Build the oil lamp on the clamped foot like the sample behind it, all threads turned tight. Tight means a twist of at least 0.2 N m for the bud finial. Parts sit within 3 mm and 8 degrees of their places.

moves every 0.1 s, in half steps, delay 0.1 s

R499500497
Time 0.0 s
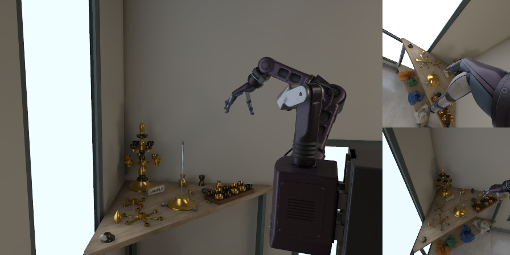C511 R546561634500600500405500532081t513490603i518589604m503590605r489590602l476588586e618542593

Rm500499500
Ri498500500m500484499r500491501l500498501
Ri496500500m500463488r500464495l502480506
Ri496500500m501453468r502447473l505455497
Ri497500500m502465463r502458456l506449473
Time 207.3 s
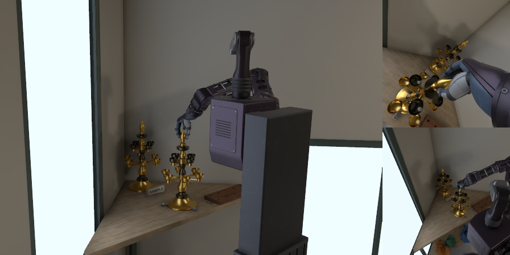C511 R492596676500600500449500586022t513522604i520557605m505557605r492533549l482533544e562528683

R500498500502620501500t500512497i499495499m500493497r500501499l500501499e368394417
R500498500502620501500t500507499i500497500m500496499e374410402
R502498501502620501500t500502500i500499500m500499500e386438403
R500498500502600501500t500499500i500502500m500502500r500499501l500499501
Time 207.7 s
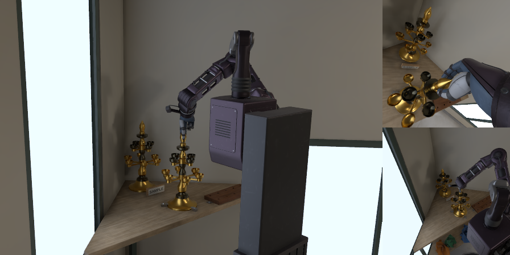C511 R492596676500600500528500596024t512520605i520557605m506556605r492534548l482534543e538510666

R499500497502546501500t501498499i500505500m500504500
R500502500500484500500t501496500i500507500m500507500e503494497
R502502501500430500500t501495500i500504500r500500503l501499502
R502498496500398500500t501495500i500502500l501500504
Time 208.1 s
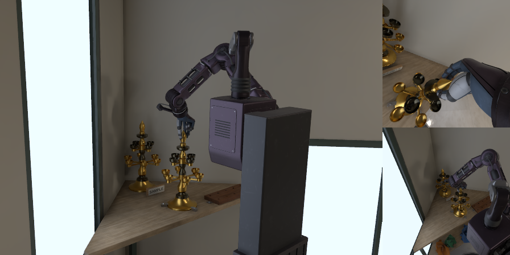C511 R492596677500600501538500593033t513517604i520563605m506562605r492533549l482533544e536509663

R501500492498386499500e597518558
R500500494498382499500t500499500r500501503e622562587
R499500497500382500500r500501503l500500502e638598596
R500500500500382500500e641618582
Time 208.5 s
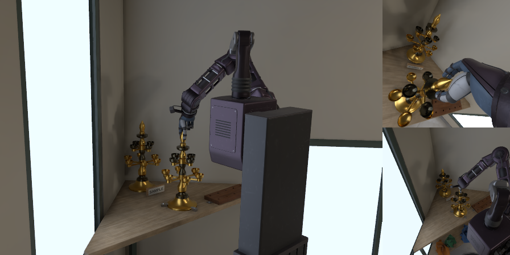C511 R492596676500600500463501593037t513514604i520563605m506564605r492534553l482533548e558518677

R500500500500382500500i500501500r500500502e629616555
R501500498500386500500l500500501e603588529
R499498497499394502500
R497498497499402502500
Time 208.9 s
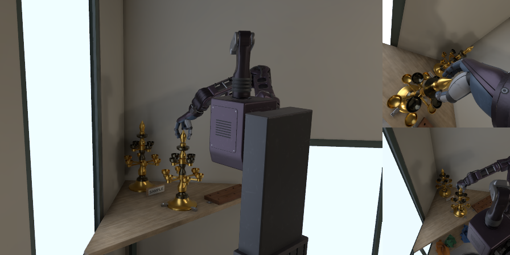C511 R493596677501600501408501540038t513514604i520564605m506564605r492534555l482533550e578535685

R496498498499406502500e523540507
R496498500499406502500e509564515
R498500499500402500500t499508500i500492500m500495500e491572518
R501500498500392500500t499510500i500490500
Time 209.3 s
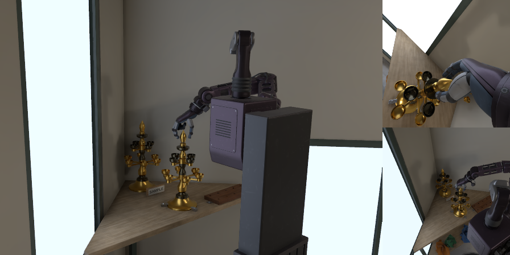C511 R492596677501600501405501470035t513515604i520563605m506563605r492534555l482533550e579545687

R500500496500386500500t500504500i500496500m500495500
R498498495500382500500t500503500i500501500m500495500
R500498496499396502500i499498500m500498500e424510505
R499498497499448502500t501509498i499494499m500496498r500500498l500500499e461486499
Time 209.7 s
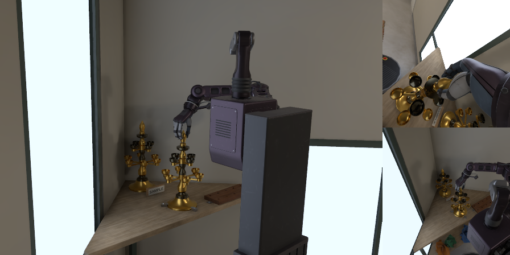C511 R492596677500600501444501417026t513521604i520559605m506558606r492534555l482533550e566551689

R500500496500498500500t501516496i499491498m499494497l500500498
Rt501516495m499494497r500500497l501500498
R502498496t501511497i499494499m500497499l501500498
Rt503512497m500496499r500500498l501500498
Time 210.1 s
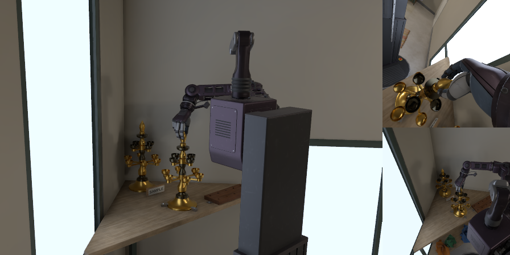C511 R492596677500600500451500413022t511523604i520557605m505557605r492534553l483533548e566549689

Rr500500498l500500498
Rt502510498m500496499r499500498l500500498
Rt502510497r499500498l500500498
Rr500500498
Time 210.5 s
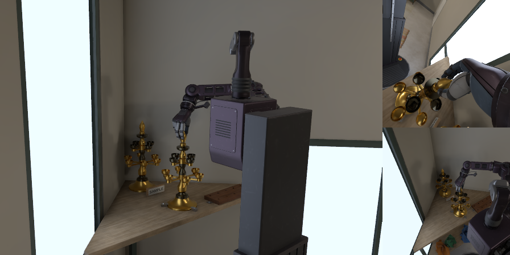C511 R492596677500600500451500413023t512522604i520557606m505557605r492534549l482534544e566548689

R500500496t502511497r500501498l500501498
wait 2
R500500496502546501500
R500500496502590501500r500501499l500501499
R502498494500612500500e576472488
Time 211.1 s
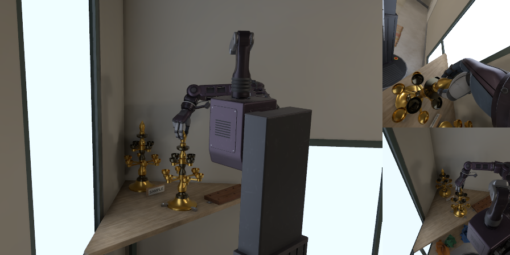C511 R492596677500600501429501430022t512522604i520557606m505557605r492535548l482534543e572548688

R502498496499610502500t503513497i499493498
R500498496499604502500t504514496m500494498r500501499
R500498496499598502500t504515495i499491497
R500500496500598500500m500493498e505492498
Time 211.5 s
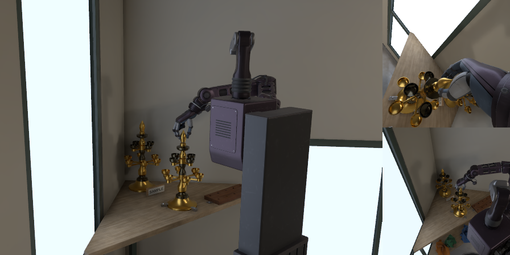C511 R493596677500600500400500500022t512523604i520558605m505558605r492536547l482535543e580541686

R500500496500606500500t504515496e485506505
R497498497502612501500
R497498497502616501500e429476503
R497498497502620501500e403436488
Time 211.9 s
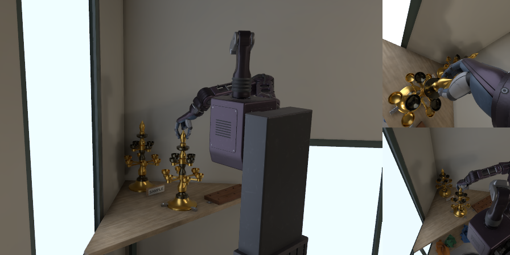C511 R492596676500600499426500568022t512523604i520558605m505557605r492536547l482535543e573539687

R497498497502620501500e384404467
R499498497503620499500e372388443
R499498497503620499500e370390422
R501498498503622499500t503510498i499494499m500496499e373404404
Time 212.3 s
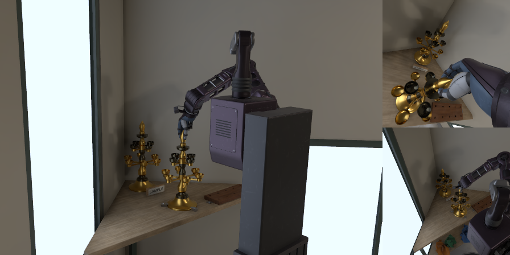C511 R492596676499600499487501599022t512523604i520558605m505557605r492536547l482535543e550520677

R500498500503620499500t501502500i500499500m500499500e383426400
R500496500503604499500t500499500i500502500m500502500e410460424
R500496500503548499500t499497500i500504500m500504500
R502500501501486498500t500494500i500506500m500506500r500500501l500500501
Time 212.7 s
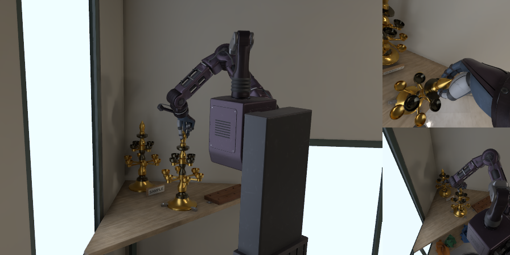C511 R492596676499600501548500588027t511521604i520560605m505560605r492536547l482535543e534510663

R502500501501430498500t501493500i500504500r500499504l500500502
R501500498500400500500t501495500r500499503l500499503
R500498494500386500500t501498500r500498505l501498505e593510547
R500500494498382499500r500500503l500499503e618548575
